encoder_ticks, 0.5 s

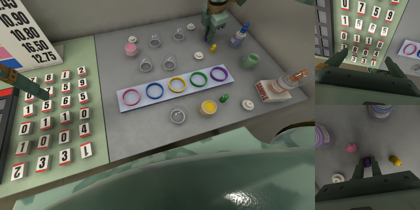R joints 116 47 -114 75 121 -96 146, 616 -393 817, 0 -17 -99, -100 0 0, 21. L joints 105 63 -63 134 161 -139 127, 389 254 963, 1 0 -100, 1 -100 0, 110. Torso joints 184. Base. Camera 195 -17 1191, 38 -11 -92, -29 -96 0
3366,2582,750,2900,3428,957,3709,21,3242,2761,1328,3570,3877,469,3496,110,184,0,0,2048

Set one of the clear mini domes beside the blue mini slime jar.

3377,2584,752,2904,3440,946,3712,39,3243,2761,1328,3571,3878,469,3497,110,184,0,0,2048
